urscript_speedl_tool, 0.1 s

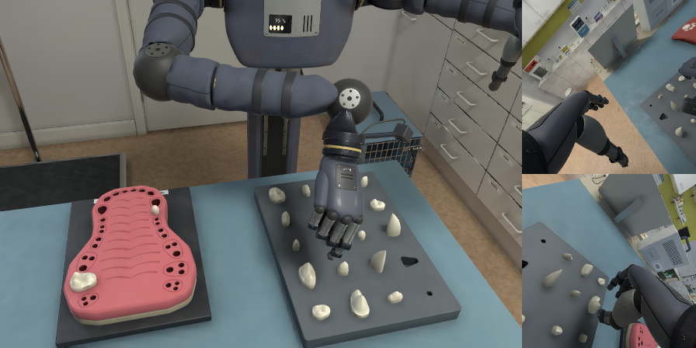R 122 568 537, -24 97 -2, 11 0 -99, 25, tips 14 19 124, 15 75 125, 6 43 74, -10 40 66, -21 39 59. L 383 358 621, 0 100 0, -8 0 100, 96, tips 15 12 123, 21 -106 124, 4 -106 125, -13 -107 122, -28 -104 102. Base. Camera 682, 1 63 78, 100 -2 0

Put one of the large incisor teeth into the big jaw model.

speedl(in_tool([0.113, -0.006, -0.009, -0.01, -0.03, 0.04]), a=5) # right
rq_move(186) # right
set_thumb([0.000, 0.000, 0.000]) # right
set_index([0.000, 0.000, 0.000]) # right
set_middle([0.000, 0.000, 0.000]) # right
set_ring([0.000, 0.000, 0.000]) # right
set_little([0.000, 0.000, 0.000]) # right
speedl(in_tool([0.000, 0.000, 0.000, 0.00, 0.00, 0.00]), a=5) # left
rq_move(0) # left
set_thumb([0.000, 0.000, 0.000]) # left
set_index([0.000, 0.000, 0.000]) # left
set_middle([0.000, 0.000, 0.000]) # left
set_ring([0.000, 0.000, 0.000]) # left
set_little([0.000, 0.000, 0.000]) # left
set_base([0.000, 0.000, 0.00])
